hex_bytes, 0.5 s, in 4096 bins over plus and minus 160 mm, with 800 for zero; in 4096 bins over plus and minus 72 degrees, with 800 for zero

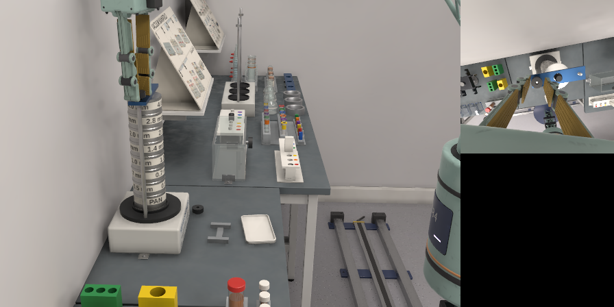R -200 304 1141, 0 100 0, 35 0 94, 40. Camera 703, 0 37 93, 100 0 0

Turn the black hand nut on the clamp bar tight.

8007FD7FA8067FF2FBC57
